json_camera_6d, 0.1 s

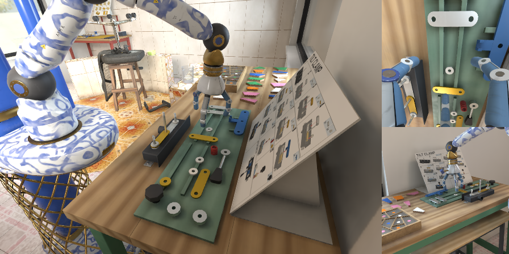R 62 -47 703, -3 81 59, 64 47 -61, 111, tips 0 -65 147, 55 32 147, -54 31 146. Base. Camera 1246, -6 -85 -52
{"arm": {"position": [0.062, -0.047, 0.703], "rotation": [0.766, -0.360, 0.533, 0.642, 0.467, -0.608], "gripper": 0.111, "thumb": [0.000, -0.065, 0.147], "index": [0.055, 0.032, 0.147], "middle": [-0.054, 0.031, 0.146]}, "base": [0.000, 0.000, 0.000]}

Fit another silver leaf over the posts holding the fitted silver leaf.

{"arm": {"position": [0.088, -0.071, 0.753], "rotation": [0.960, -0.187, 0.208, 0.277, 0.542, -0.794], "gripper": 0.094, "thumb": [0.000, -0.059, 0.147], "index": [0.045, 0.026, 0.147], "middle": [-0.043, 0.025, 0.146]}, "base": [0.000, 0.000, 0.000]}
